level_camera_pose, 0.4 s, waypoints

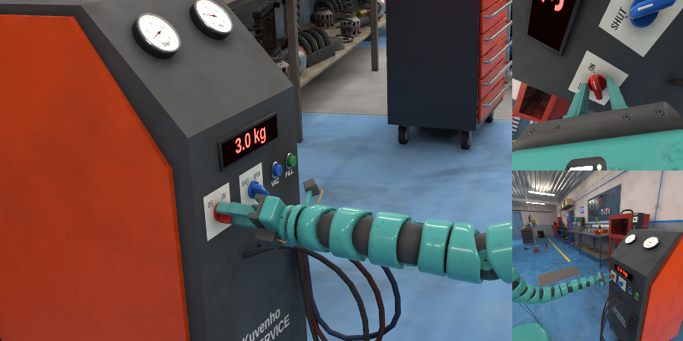R -87 573 1428, -86 0 51, 35 73 59, 33. Camera 1272, -2 33 94, 100 7 0
R478643607414500551535573559033

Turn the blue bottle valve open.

R488643606414500551543553573033
